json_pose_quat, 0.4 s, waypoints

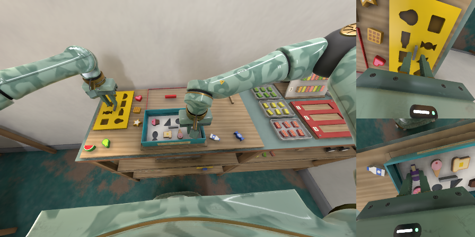R 393 -82 43, 0 0 -100, 0 100 0, 19. L 555 282 65, 0 0 -100, 0 100 0, 22. Base. Camera 159 -5 488, 56 -4 -83, -7 -100 0
{"right": {"position": [0.393, -0.082, 0.043], "rotation": [0.001, 0.002, -1.000, 0.001], "gripper": 0.019}, "left": {"position": [0.555, 0.282, 0.065], "rotation": [0.002, -0.001, -1.000, -0.001], "gripper": 0.022}, "base": [0.000, 0.000, 0.000]}

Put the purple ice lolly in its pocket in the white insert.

{"right": {"position": [0.393, -0.082, 0.042], "gripper": 0.029}, "left": {"rotation": [0.002, -0.001, -1.000, -0.002]}}
